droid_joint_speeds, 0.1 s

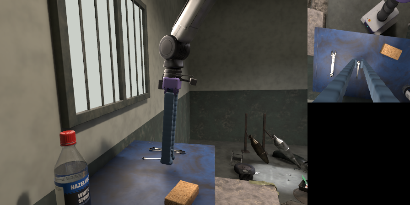R joints -19 36 104 3 35 -29, 705 250 54, 7 6 -100, -71 70 -1, 17. Torso joints 211. Camera 73 634 371, 88 -46 -14, -47 -88 -4

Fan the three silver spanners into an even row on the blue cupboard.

[-0.19, -0.08, 0.24, -0.01, -0.17, 0.20, 0.93, 0.000]
